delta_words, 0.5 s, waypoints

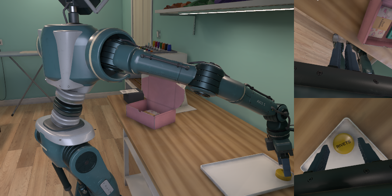R 491 487 725, 28 96 -8, -26 -1 -97, 65. L -163 340 1385, 11 99 -12, 66 -16 -74, 10. Base. Camera 530, 0 31 95, 100 -1 0

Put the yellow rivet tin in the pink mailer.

R right 1 down 22 near 1 tipright 1 L right 0 B500500500
